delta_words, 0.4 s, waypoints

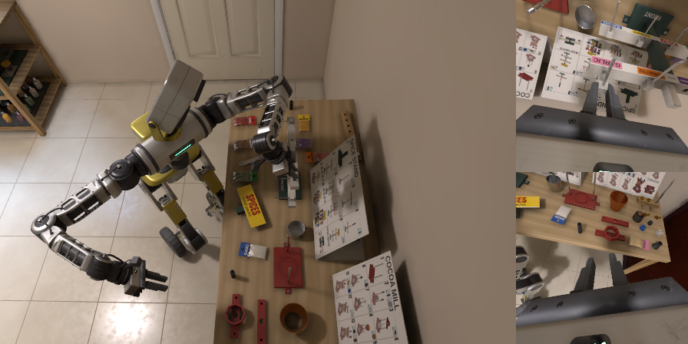R -353 1185 340, 75 66 -4, 25 -34 -91, 26. L 91 1084 694, 50 86 0, 0 0 100, 15. Base. Camera 1402, -3 84 54, 100 4 0

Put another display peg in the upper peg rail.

R right 0 L down 2 away 1 tipaway 0 close 15
